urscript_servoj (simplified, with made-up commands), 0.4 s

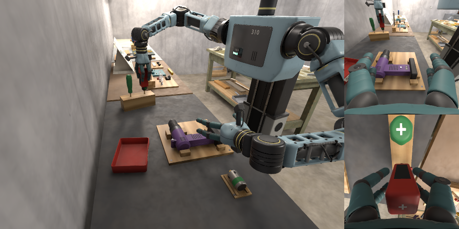R joints -50 113 38 102 -78 74 -69, 455 -380 170, 0 0 -100, 8 -100 0, 46, tips 19 -32 130, 19 30 130, -19 30 130, -19 -30 130. L joints 1 49 -8 100 124 -88 3, 367 181 166, -18 -95 -24, -98 18 0, 112, tips 19 66 131, 19 -66 131, -19 -66 131, -19 66 131. Torso joints 783. Base. Camera 727 577 489, -37 -79 -49, -91 42 1
right: servoj([-0.8640, 1.9670, 0.6547, 1.7730, -1.3606, 1.2839, -1.2009])
right: rq_move(151)
right: set_thumb([0.019, -0.032, 0.130])
right: set_index([0.019, 0.030, 0.130])
right: set_middle([-0.019, 0.030, 0.130])
right: set_ring([-0.019, -0.030, 0.130])
left: servoj([0.0215, 0.8477, -0.1375, 1.7519, 2.1670, -1.5362, 0.0517])
left: rq_move(0)
left: set_thumb([0.019, 0.066, 0.131])
left: set_index([0.019, -0.066, 0.131])
left: set_middle([-0.019, -0.066, 0.131])
left: set_ring([-0.019, 0.066, 0.131])
set_torso([0.783])
set_base([0.000, 0.000, 0.0000])

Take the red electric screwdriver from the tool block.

right: servoj([-0.8690, 1.9648, 0.6498, 1.7750, -1.3666, 1.2710, -1.2003])
right: rq_move(170)
right: set_thumb([0.019, -0.025, 0.131])
right: set_index([0.019, 0.024, 0.131])
right: set_middle([-0.019, 0.024, 0.131])
right: set_ring([-0.019, -0.030, 0.131])
set_base([0.000, 0.000, -0.0001])
